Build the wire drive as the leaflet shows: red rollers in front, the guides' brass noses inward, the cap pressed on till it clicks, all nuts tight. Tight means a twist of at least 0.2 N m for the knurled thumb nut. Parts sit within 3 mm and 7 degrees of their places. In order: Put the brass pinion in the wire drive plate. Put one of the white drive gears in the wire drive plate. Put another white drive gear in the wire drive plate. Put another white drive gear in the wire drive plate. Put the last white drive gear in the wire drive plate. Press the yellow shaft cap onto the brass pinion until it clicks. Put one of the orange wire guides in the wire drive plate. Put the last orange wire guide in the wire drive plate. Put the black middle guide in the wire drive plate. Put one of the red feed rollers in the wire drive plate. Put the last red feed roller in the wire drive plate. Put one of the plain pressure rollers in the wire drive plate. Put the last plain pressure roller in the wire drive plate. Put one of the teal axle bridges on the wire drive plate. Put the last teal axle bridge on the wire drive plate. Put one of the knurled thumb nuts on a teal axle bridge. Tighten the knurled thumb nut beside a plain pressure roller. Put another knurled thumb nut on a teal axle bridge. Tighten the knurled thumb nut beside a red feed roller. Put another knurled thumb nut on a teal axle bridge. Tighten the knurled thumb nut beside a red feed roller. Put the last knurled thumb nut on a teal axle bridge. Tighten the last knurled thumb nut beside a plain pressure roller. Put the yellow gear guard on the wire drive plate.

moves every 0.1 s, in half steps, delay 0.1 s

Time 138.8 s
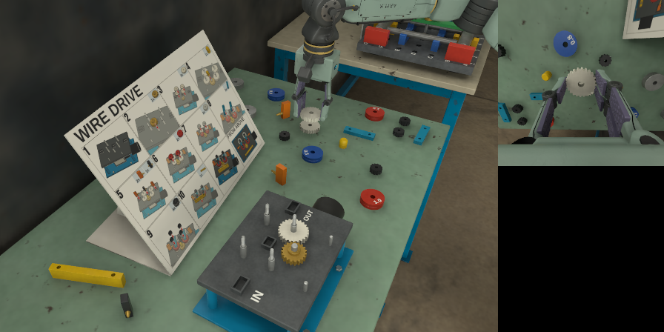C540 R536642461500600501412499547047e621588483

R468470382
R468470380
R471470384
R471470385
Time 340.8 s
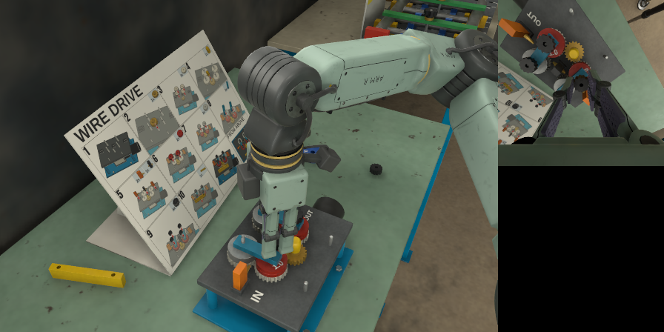C540 R509625356500600500530500405023e583584402

hold
hold
R500508502
R499514504
R498516502
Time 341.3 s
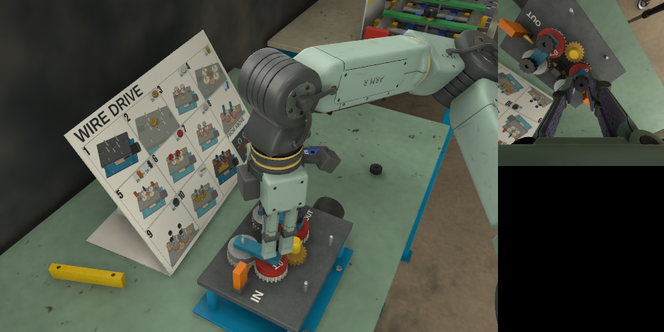C540 R509626356500600500530500405023e584585402

R500514500
R500514500500500502500
R500514500
R500510500
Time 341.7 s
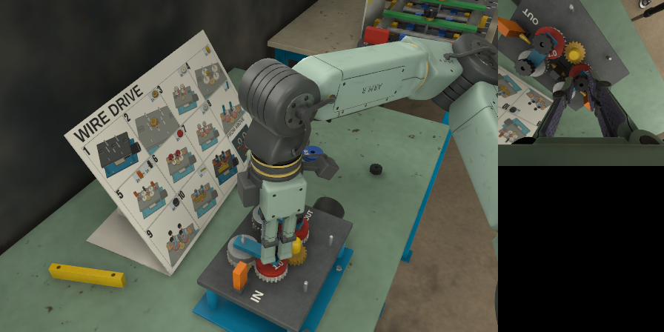C540 R509629356500600500530500405023e584587403

hold
hold
R500504500500548500500
R500504500500598500500e521448484
R500504500500618500500
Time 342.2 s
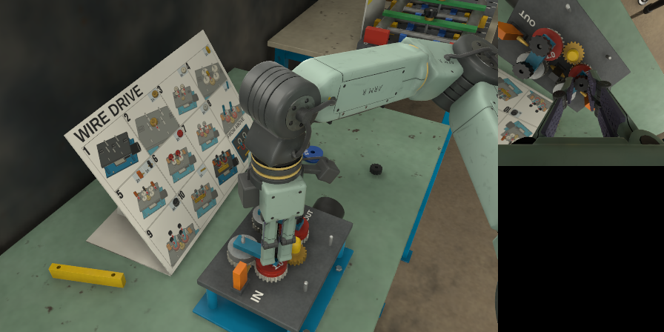C540 R509630356500600500507500400023e586582402

R500504500500622500500e512470487
R500504500500622500500e502500500
R500504500500620500500e498504502
R500504500500620500500e498500500
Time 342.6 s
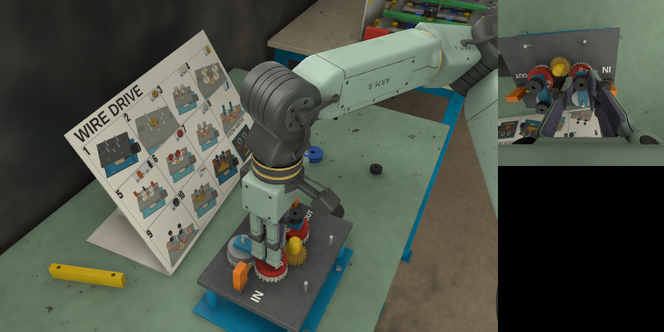C540 R509630356500600500428500431023e587578400

R500504500500622500500e496508503
R500504500500620500500e496508503
R500504500500624500500e500498498
R500504500500622500500e502498500
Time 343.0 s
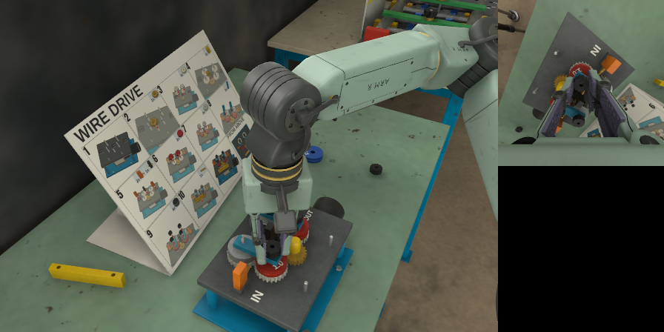C540 R509630356500600500401500513023e587578400

R500504500500620500500e500500500
R500504500500622500500e500500500
R500504500500624500500e498506502
R500504500500620500500e496508503
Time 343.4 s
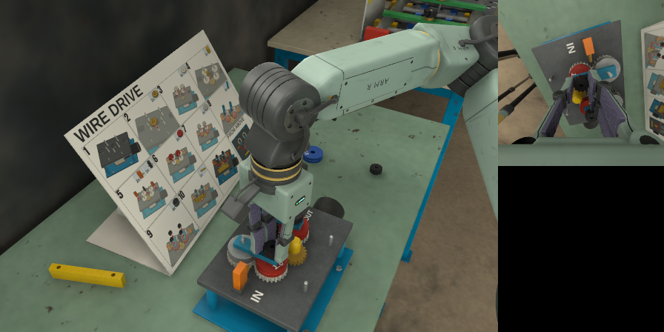C540 R509630356500600500448500586023e587579400

R500504500500618500500e502498500
R500504500500620500500e502498500
R500504502500620500500e502500500
R500504502500620500500e502500500
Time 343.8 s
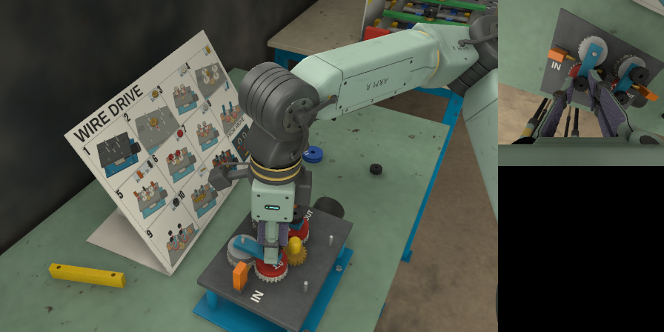C540 R509630356500600500523500597023e587578400

R500504502500620500500e498506502
R500504500500620500500e502498500
R500504500500622500500e504496499
R500504500500624500500e500504502
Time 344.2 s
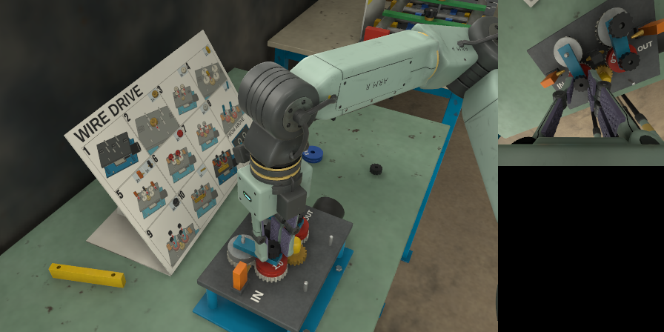C540 R509630356500600500594500535023e587578400

R500504502500624500500e504494497
R500504502500620500500e509482492
R500504500500612500510e507484493
R500504500500572500507
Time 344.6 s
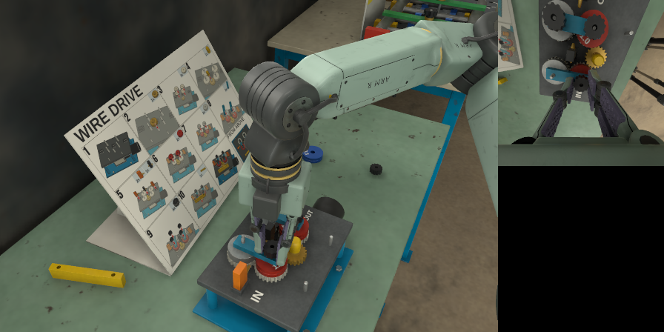C540 R509630356500600500586500450023e588576399

hold
hold
hold
R500500500500500500500
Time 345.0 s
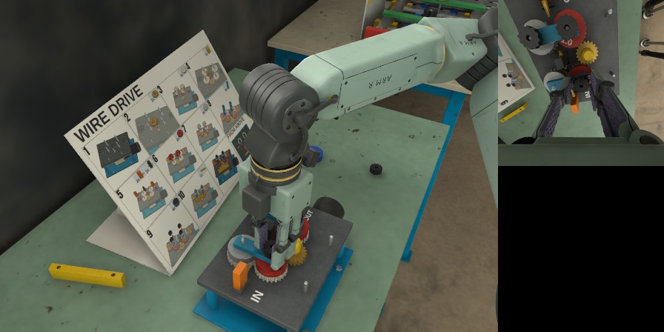C540 R509630356500600500573500432031e589575399

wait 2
R500498500500450500500e489532515
R500498500500400500500
R500500500500380500500
R500500500500378500500
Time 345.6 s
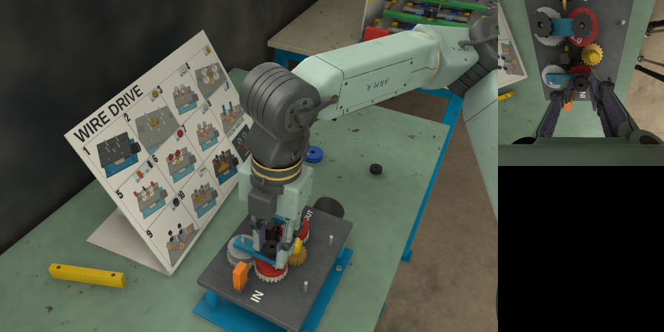C540 R509630356500600500596500472030e586583402

R500500498502380500500e487526509
R500500500502378500500e496502501
R500500500500378500500e496506501
R500500500500380500500e500502500
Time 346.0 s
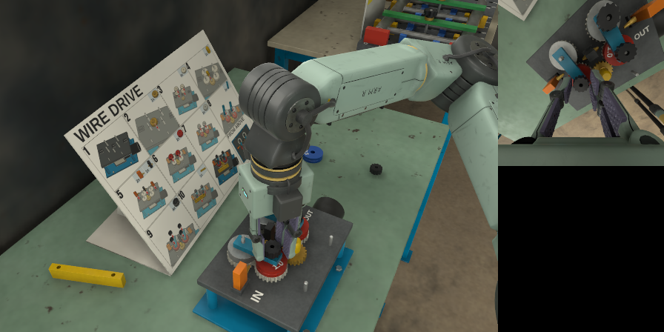C540 R509630356500600500582500557030e584587403

R500500500500378500500e502494498
R500500500500380500500e502498500
R500500500500380500500e500500500
R500500500500380500500e500500500
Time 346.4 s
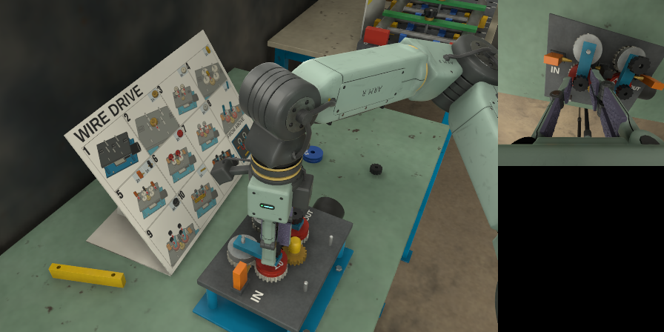C540 R509630356500600500506500600030e584587403

R500500500500380500500e502498500
R500502500500380500500e500498498
R500500500500378500500e496506501
R500500500500382500500e498502500
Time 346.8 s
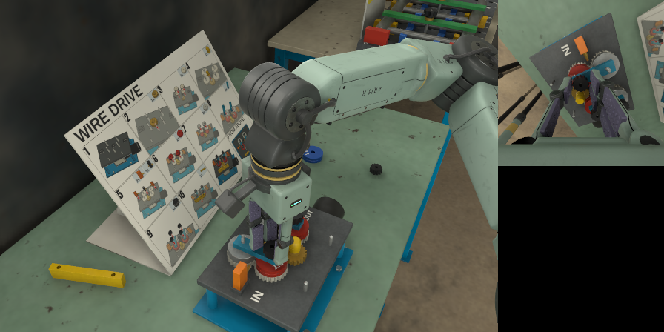C540 R509630356500600500426500568030e584587403

R500500500500378500500e500496498
R500500500500380500500e500500500
R500500500500378500500e502498500
R500500500500378500500e498498498
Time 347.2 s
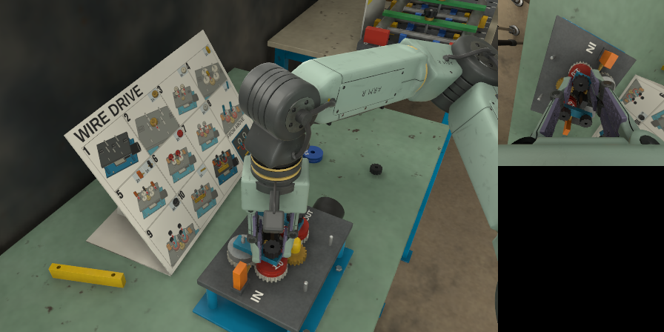C540 R509630356500600500401500486030e584587403

R500500500502378500500e500498500
R500500500500388500469e498502500
R500500500500428500500
R500500500500474500500
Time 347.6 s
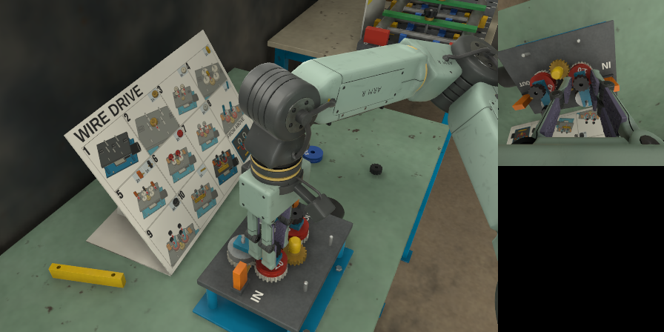C540 R509630356500600500444500417029e584588403

hold
hold
hold
R500500500500508500500
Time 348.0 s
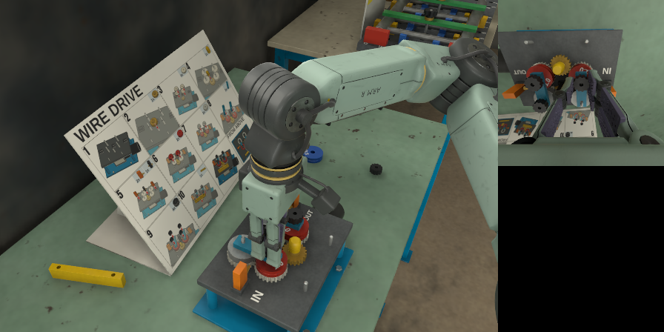C540 R509630356500600500448500414023e584588404

R500500500500550500500e513470491
R500500500500596500500
R500500500500616500500
R500500500500618500500e510472490
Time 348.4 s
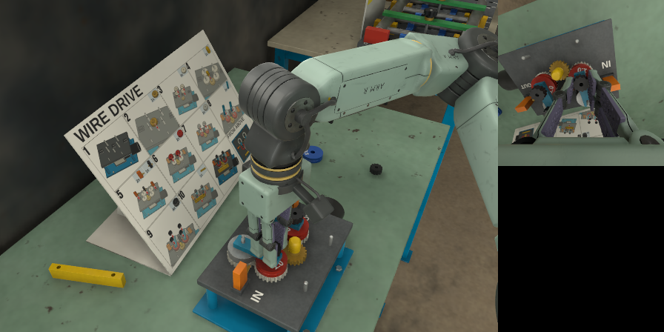C540 R509630356500600500415500447023e587579401

R500500500500618500500e500500500
R500500500500622500500e502496498
R500500500500620500500e502496498
R498500500500622500500e498502500
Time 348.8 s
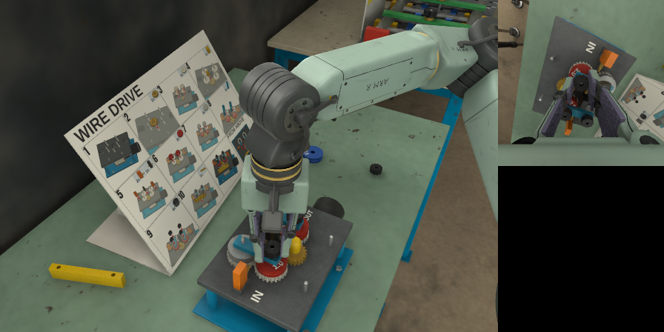C540 R509630356500600500405500533023e587578400

R498500500500620500500e500500500
R498500500500620500500e500500500
R498500500500622500500e496506503
R498500500500620500500e498504502
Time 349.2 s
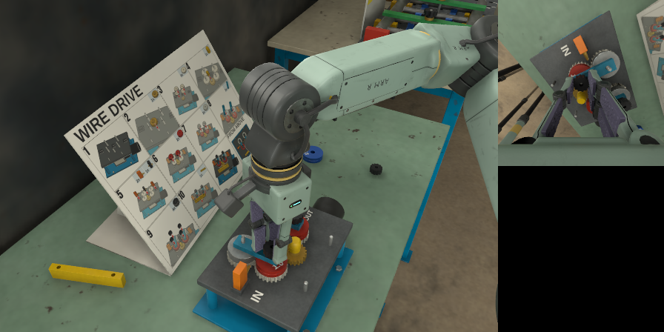C540 R509630356500600500466500594023e587579400

R498500502500620500500e500498500
R498500502500622500500e502498500
R498502502500620500500e502496498
R500502502500620500500e502500500
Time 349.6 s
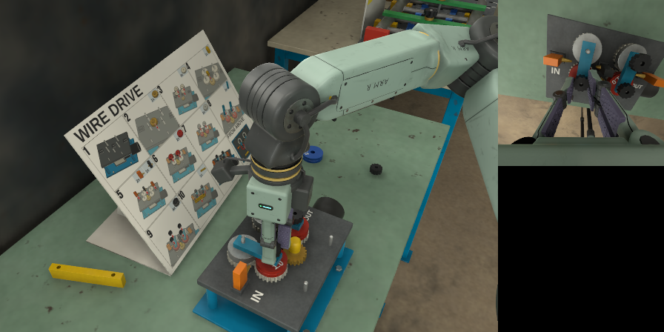C540 R509630356500600500542500591023e587578400

R500502502500620500500e498506502
R500502502500622500500e500504502
R500502502500624500500e500500500
R500502502500622500500e505488495
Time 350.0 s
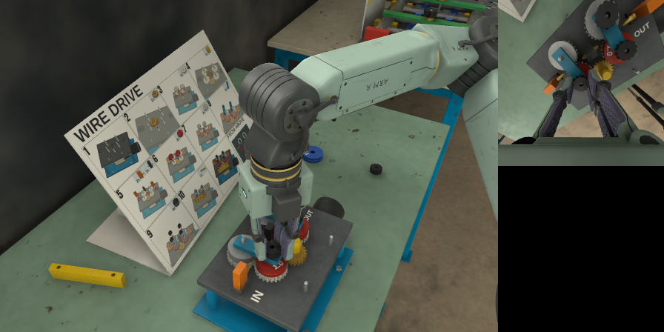C540 R509630356500600500599500513023e587578400

R500502502500620500500e505488495
R500502502500614500510
R500502502500574500507e508476488
hold
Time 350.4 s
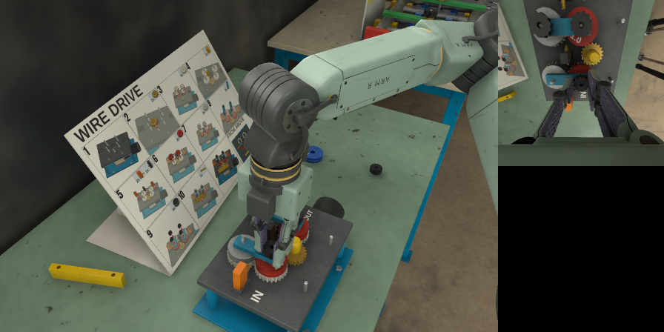C540 R509630356500600500576500435025e589574398

R500500500500504500500
hold
hold
hold
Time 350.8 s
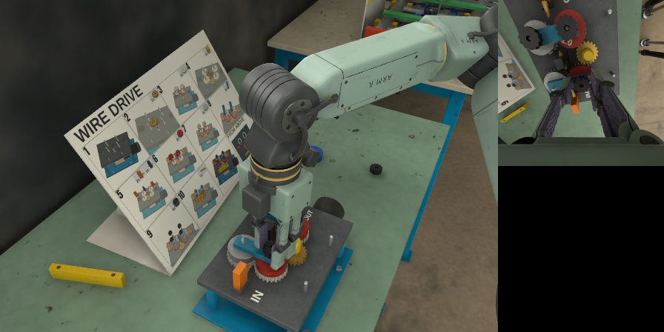C540 R509630356500600500573500432031e589574398

R500500498500450500500
R500498498500400500500
R500500500500378500500e474564524
R500500500500380500500
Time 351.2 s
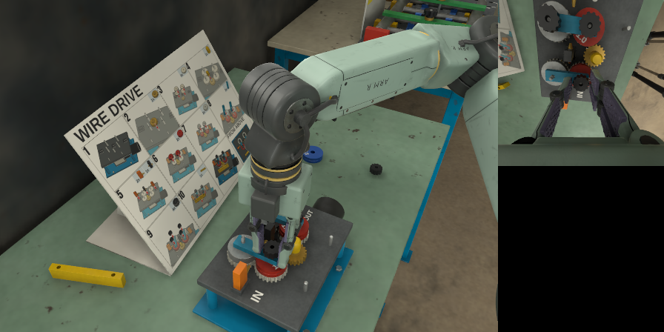C540 R509630356500600500596500472030e587578400

R500502500500380500500e484536511
R500500500502378500500e489520506
R502500500502380500500e496504501
R500500498500378500500e502494498
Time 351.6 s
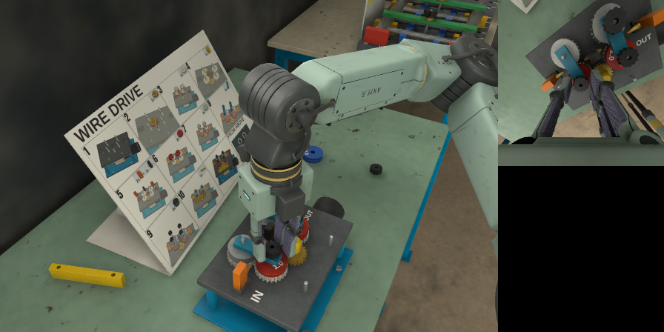C540 R509630356500600500575500566030e584588403

R500500500500378500500e502498500
R500500500500380500500e502498500
R500500500500378500500e496506501
R500500500500380500500e498504500
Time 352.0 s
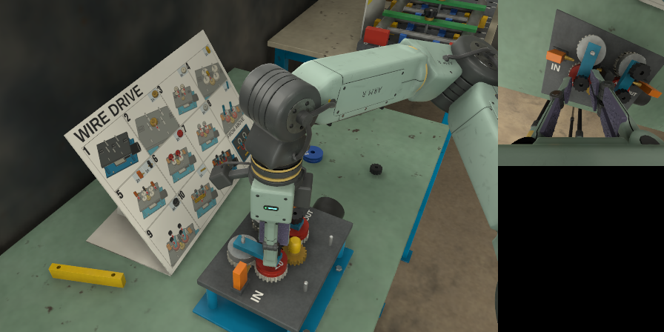C540 R509630356500600500496500600030e584587403

R500500500500378500500e502494498
R500500500500380500500e500500500
R500500500500378498500e498500500
R500502500500378500500e502494498
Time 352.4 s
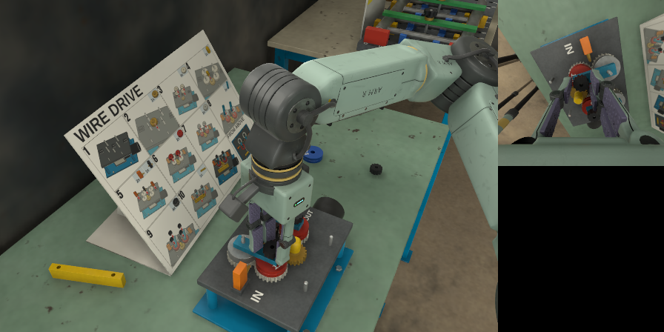C540 R509630356500600500419500559030e584587403

R500500500500380500500e500500500
R500500500500380500500e500500500
R500500500500380500500e496506501
R500500500500378500500e498502500
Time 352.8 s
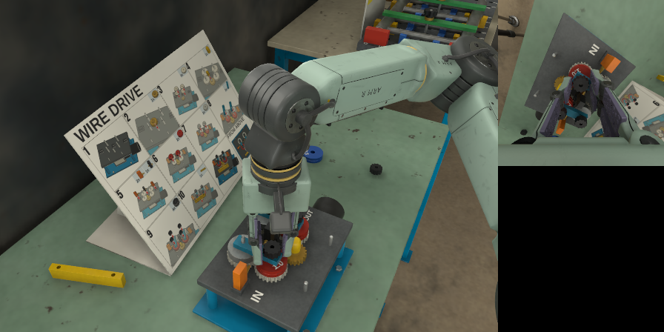C540 R509630356500600500403500475030e584587403

R500500500500378500500e502494498
R500500500500390500469e502498500
R500500500500430500500
R500500500500472500500
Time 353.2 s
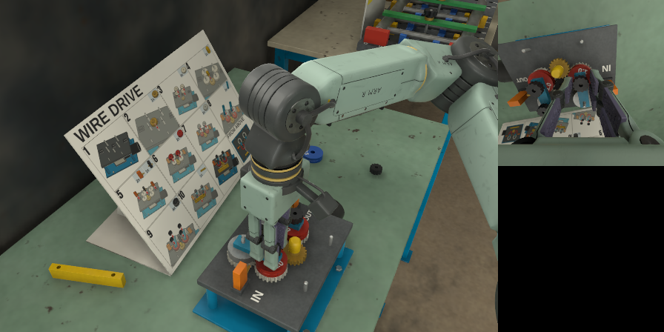C540 R509630356500600500447500415024e584588404

hold
hold
hold
R498500500500510500500
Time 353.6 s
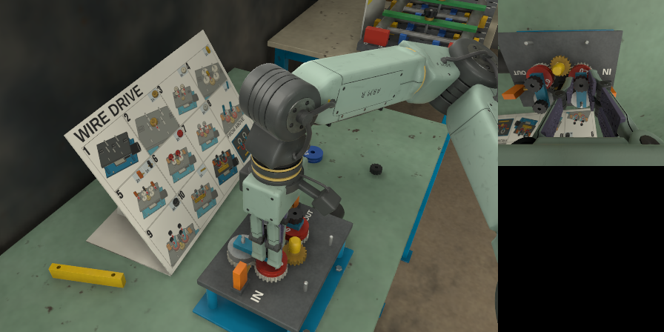C540 R509630356500600500449500414023e584588404

R498500500500550500500
R498500500500596500500
R498500500500618500500
R498500500500620500500e514464487
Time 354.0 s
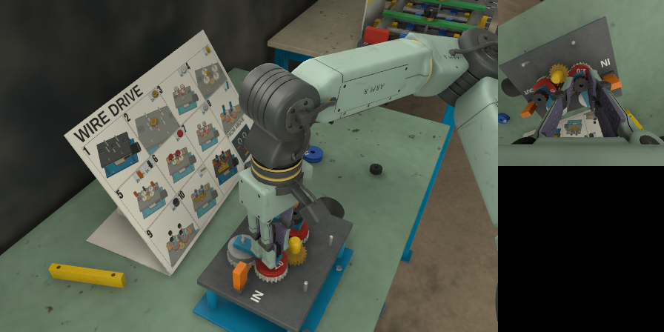C540 R509630356500600500410500455023e586581401

R498500500502624500500e503486495
R498500500502622500500e502492498
R498500500500622500500e500496498
R500500502500620500500e502496498
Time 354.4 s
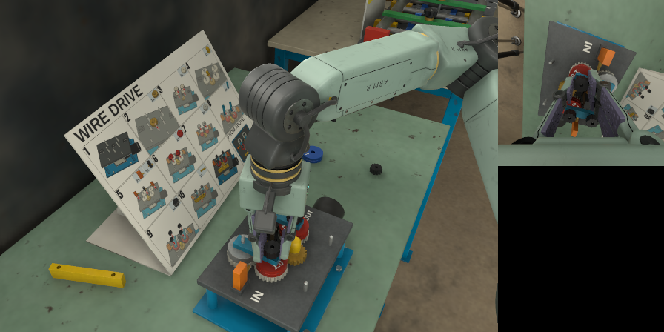C540 R509630356500600500410500543023e587579400

R500500502500620500500e502496498
R500500502500622500500e500504502
R500500502500622500500e498506502
R500500500500618500500e500498498
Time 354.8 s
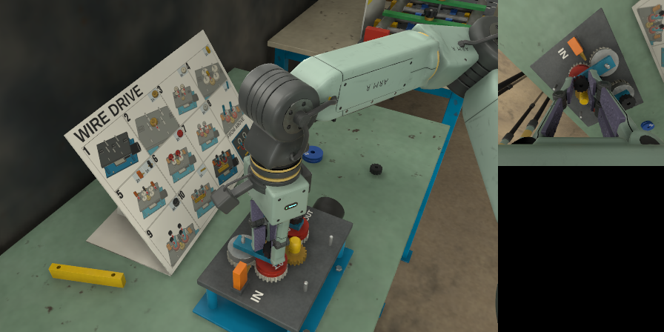C540 R509630356500600500477500597023e587579400

R502500500500620500500e500498498
R502500500500620500500e502498500
R502500500500622500500e502496500
R502500500500622500500e498506502
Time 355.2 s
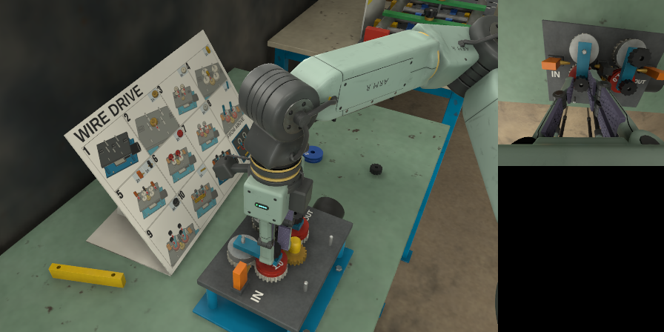C540 R509630356500600500561500579023e587578400

R502500500500620500500e498506502
R502500500500620500500e500498498
R502500500500622500500e500502500
R502500498500622500500e505486495
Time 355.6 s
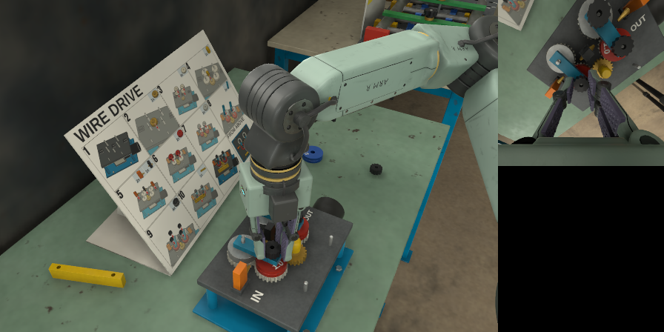C540 R509630356500600500600500502023e587579400

R502500498500620500500e505484493
R502500498500614500510e507482493
R500500498500572500507
hold
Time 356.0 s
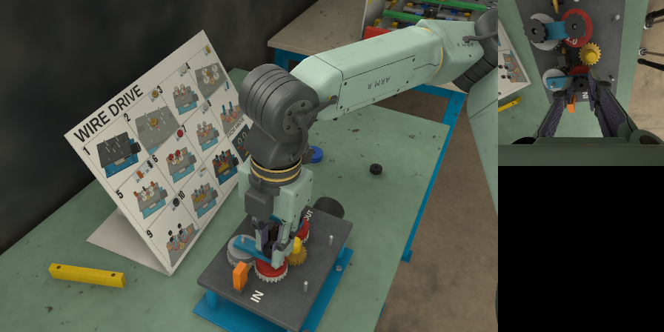C540 R509630356500600500574500433027e588575399

hold
hold
hold
R500500500498452500500
R500500502498402500500
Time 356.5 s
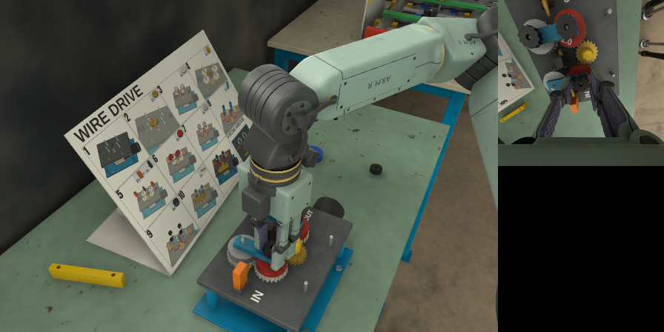C540 R509630356500600500576500435031e588576399

R500502502500382500500e478564525
R500500500500380500500
R500500498500378500500e485530509
R500500500502382500500e496508503
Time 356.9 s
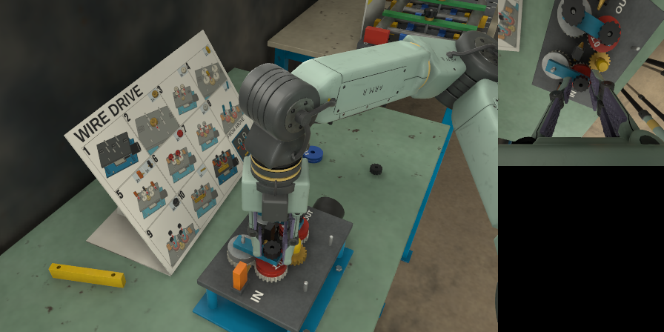C540 R509630356500600499599500516031e584587403

R502500500502380500500e498502500
R500500500500380500500e504492497
R500502500500378500500e502498500
R500500500500378500500e500500500
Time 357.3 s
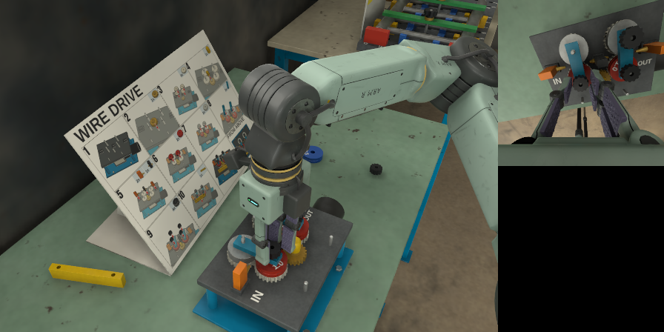C540 R509630356500600500560500580031e584587403

R500500500500378500500e500500500
R500500500500382500500e500502500
R500500500500380500500e504496499
R500500500500378500500e500500500
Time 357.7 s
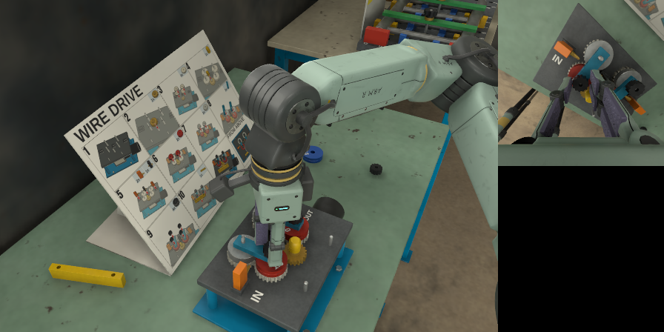C540 R509630356500600500465500594031e584587403

R500500500500378500500e498502500
R500500500500378500500e498504500
R500500500500380500500e498504500
R500500500500380500500e500496498
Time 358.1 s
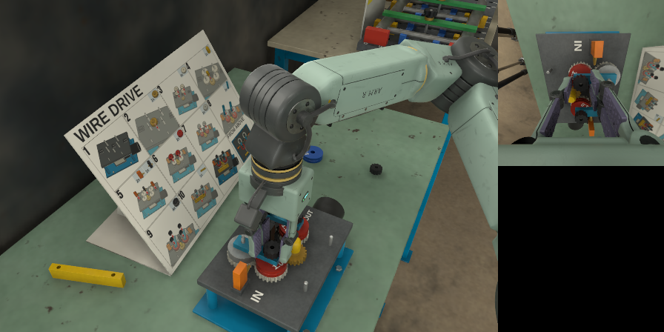C540 R509630356500600500405500531031e584588403

R500500500500378500500e500496498
R500500500500382500500e498502500
R500500500500382500500e500500500
R500500500500388500469e496506501
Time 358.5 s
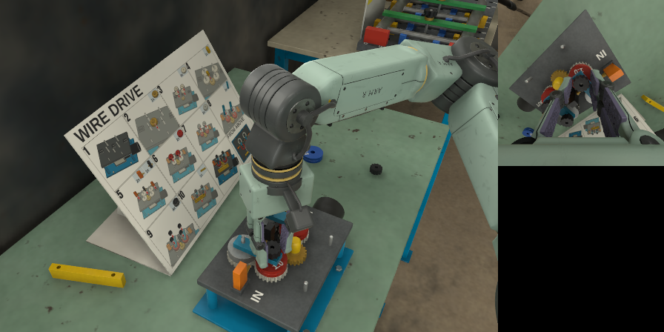C540 R509630356500600500416499446031e584588403

R500500500502428500500
R500500500500472500500
hold
hold
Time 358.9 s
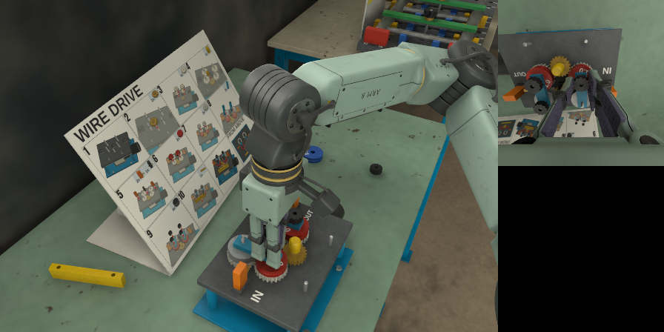C540 R509630356500600500447500415024e583589404

hold
R500500500500508500500
R500500500500546500500
R500500500500586500500
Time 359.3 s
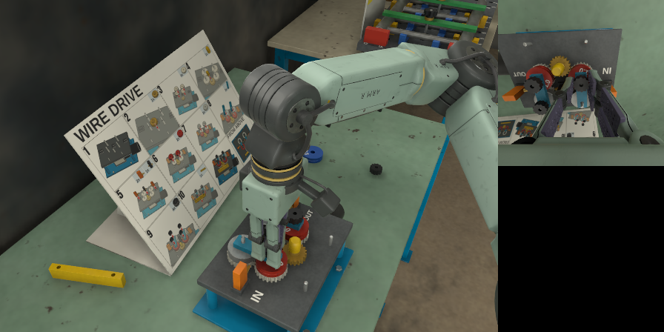C540 R509630356500600500442500419023e584588403

R500500500500606500500e523442481
R500500500500608500500e519448482
R500500500500610500500e506476491
R500500500500612500500e500498498
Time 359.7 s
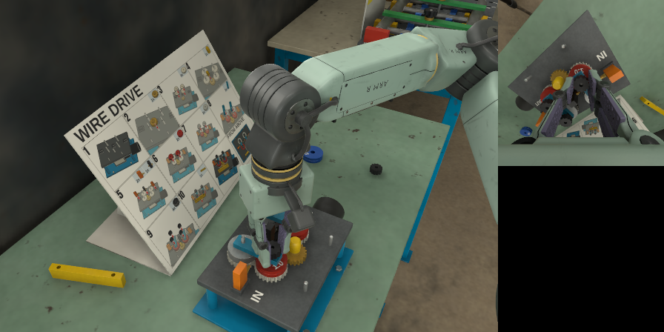C540 R509630356500600500402500482023e588578400

R500500500500610500500e500498498
R500500500500610500500e498502500
R500500502500612500500e500496498
R500500502500612500500e502498500
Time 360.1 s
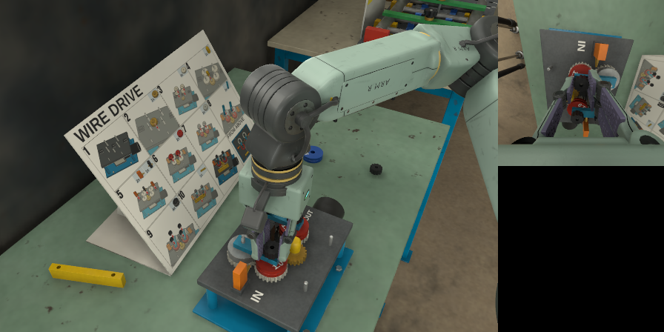C540 R509630356500600500419500559023e587578400

R500500502500612500500e498502500
R500500502500610500500e498504502
R500500502500612500500e498506502
R500500502500610500500e498508502
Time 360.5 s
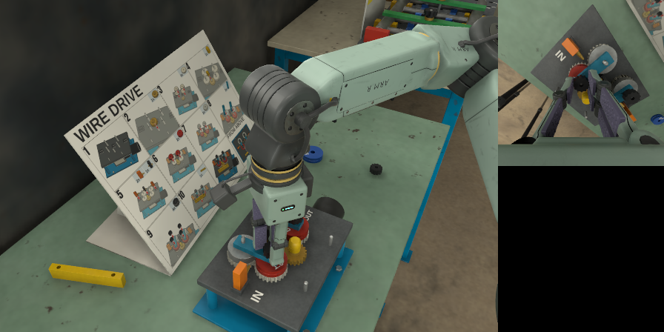C540 R509630356500600500478500598023e587579400

R500500502500612500500e502500500
R500500502500612500500e500502502
R500500502500612500500e502498500
R500500502500610500500e500500500
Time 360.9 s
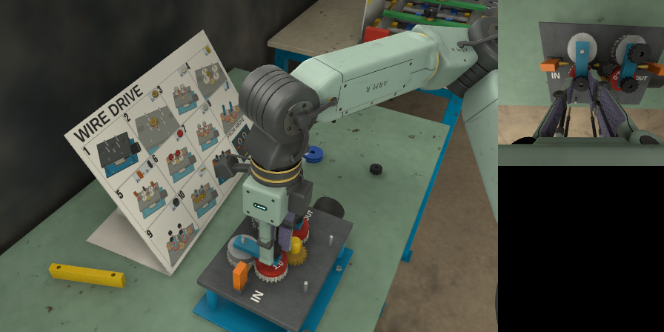C540 R509630356500600500564500576023e587579400

R500500502500608500500e500504502
R500500502500612500500e502498500
R500500502500612502500e502502502
R502500500500606502500e505492497
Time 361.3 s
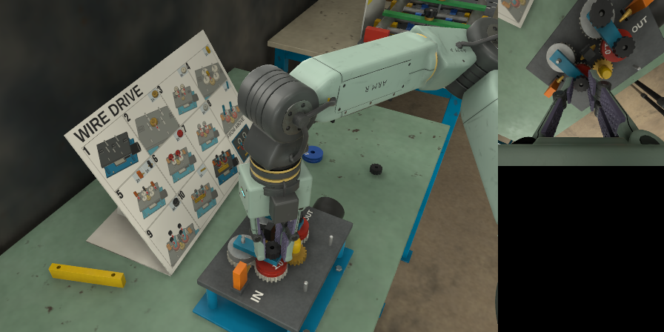C540 R509631356500600500600500507024e587579401

R500500502500566500500
hold
R500500500500506498500
hold
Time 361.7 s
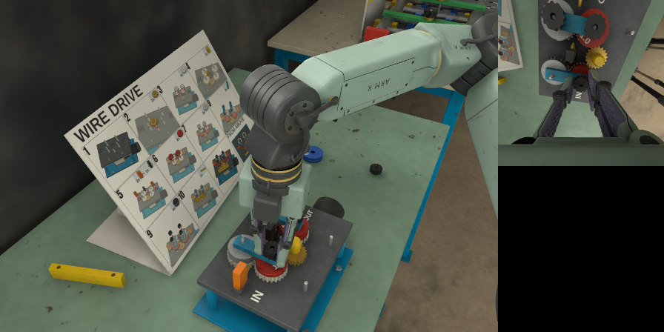C540 R509631356500600500595500469023e588577400

R500500500500504500500
R500500500500514500500
R500500500500524500500
R500500500500530500500
